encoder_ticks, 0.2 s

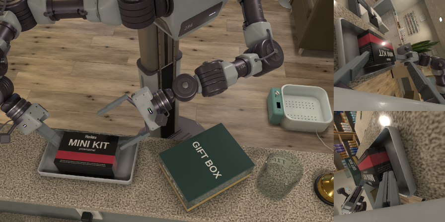R joints 95 137 -92 102 -64 35 -59, 185 -580 25, 67 29 -68, -55 -41 -72, 0. L joints 61 -21 -80 85 -30 -12 -66, 268 -450 85, -22 -94 -27, -67 -6 74, 104. Torso joints 892. Camera 718 -614 799, -46 36 -81, 62 78 -1
3134,3604,1006,3214,1315,2448,1382,0,2744,1811,1140,3016,1705,1913,1295,104,892

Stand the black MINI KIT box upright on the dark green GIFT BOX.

3138,3604,1004,3219,1316,2446,1388,0,2766,1804,1111,3011,1734,1923,1317,104,892
